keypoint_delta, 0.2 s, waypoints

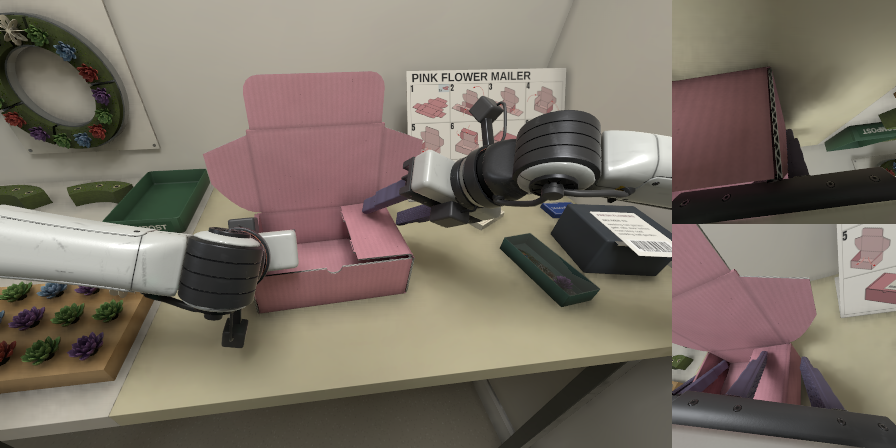R 87 276 400, -44 66 61, 88 46 14, 60. L -134 330 381, -13 58 81, -99 0 -16, 10. Base. Head -10 37. Camera 362, 0 60 80, 100 0 0

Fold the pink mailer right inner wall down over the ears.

R476510495525512515525488515 L499509498507496504498497502 B500500500 E501500
